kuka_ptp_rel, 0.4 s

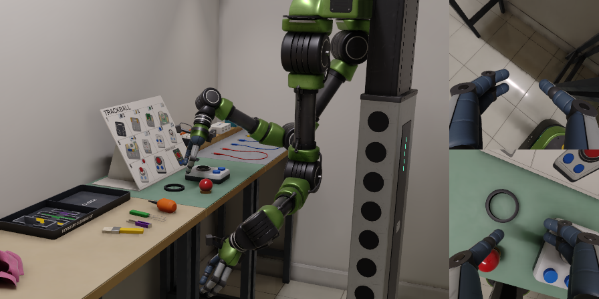R joints -38 24 95 35 -98 101, 507 169 873, 28 10 -96, 52 -85 6, 59, tips 0 -39 146, 12 37 146, -12 37 146. L joints 93 -11 97 49 -101 28, 211 553 659, 44 37 -82, 64 -77 0, 44, tips 0 31 145, 12 -30 147, -12 -30 146. Torso joints 540. Base. Camera -529 1839 1379, 46 -86 -22, -88 -48 2

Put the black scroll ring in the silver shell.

R: PTP_REL {A1 -0.91, A2 8.89, A3 -18.35, A4 0.55, A5 6.97, A6 10.26}
R: GRIP(58.4)
L: PTP_REL {A1 0.08, A2 -0.09, A3 0.14, A4 0.02, A5 -0.07, A6 -0.04}
L: GRIP(44.4)
